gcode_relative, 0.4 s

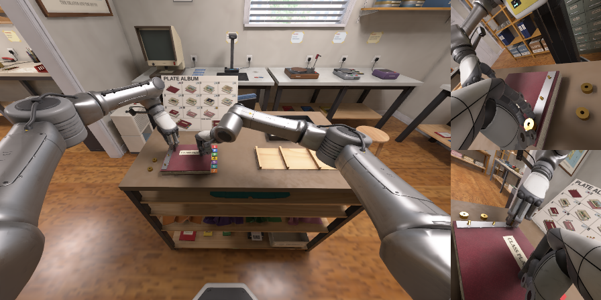R 634 108 43, 0 19 -98, 76 63 12, 0, tips 22 47 87, 19 50 134, 7 47 80, -11 44 72. L 689 261 53, 1 0 -100, 64 77 1, 16, tips 16 -34 133, 27 -67 136, 7 -65 136, -11 -47 60. Base. Head 0 42. Camera 139 1 514, 74 0 -67, 0 -100 0

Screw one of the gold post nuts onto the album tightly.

T1 G91 G1 X0.0 Y0.5 Z-0.1
T1 M100 (index) -1.0 3.3 0.1
T2 G91 G1 X-0.9 Y0.4 Z0.4 A0.3 B0.5 C42.9 S37.4
T2 M100 (thumb) -2.1 10.2 1.2
T2 M100 (index) -1.2 -10.3 -0.1
T2 M100 (middle) 0.0 -12.9 0.1
T2 M100 (ring) 0.0 1.3 6.5
